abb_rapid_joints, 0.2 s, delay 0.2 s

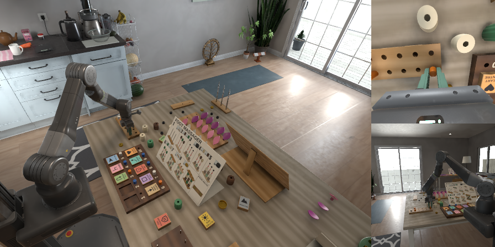R joints -45 63 76 0 42 44, 505 348 47, 0 0 -100, 2 -100 0, 18. Torso joints 532. Base. Camera 230 -735 1042, 43 63 -65, 84 -54 3
MoveAbsJ [-44.7,62.6,76.0,-0.1,41.5,43.8], vmax, fine, tool0;
g_MoveTo 17.6;
Set_torso [531.7];
Set_base [0.0,0.0,0.0];

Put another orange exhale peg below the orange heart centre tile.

MoveAbsJ [-42.7,55.2,79.8,-0.1,45.1,42.1], vmax, fine, tool0;
g_MoveTo 0.0;
Set_base [-0.1,0.1,0.0];
